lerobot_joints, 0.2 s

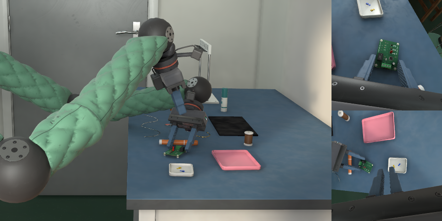R joints 67 23 -56 100 -119 95 47, 835 37 176, 31 27 -91, 32 -93 -16, 13. L joints 47 34 -35 84 95 -99 105, 830 212 17, -25 -65 -72, -93 36 0, 49. Torso joints 567. Camera 872 -1259 470, -6 97 -23, 100 6 3
{"right_j1.pos": 67.4, "right_j2.pos": 22.6, "right_j3.pos": -56.0, "right_j4.pos": 100.3, "right_j5.pos": -119.3, "right_j6.pos": 94.6, "right_j7.pos": 47.1, "right_grip.pos": 12, "left_j1.pos": 46.8, "left_j2.pos": 34.4, "left_j3.pos": -35.4, "left_j4.pos": 83.8, "left_j5.pos": 95.3, "left_j6.pos": -99.1, "left_j7.pos": 105.5, "left_grip.pos": 45, "t1.pos": 567.1}

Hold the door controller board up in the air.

{"right_j1.pos": 67.4, "right_j2.pos": 22.6, "right_j3.pos": -56.0, "right_j4.pos": 100.3, "right_j5.pos": -119.3, "right_j6.pos": 94.6, "right_j7.pos": 47.1, "right_grip.pos": 12, "left_j1.pos": 47.7, "left_j2.pos": 34.7, "left_j3.pos": -35.0, "left_j4.pos": 85.0, "left_j5.pos": 95.6, "left_j6.pos": -99.5, "left_j7.pos": 108.0, "left_grip.pos": 36, "t1.pos": 567.1}
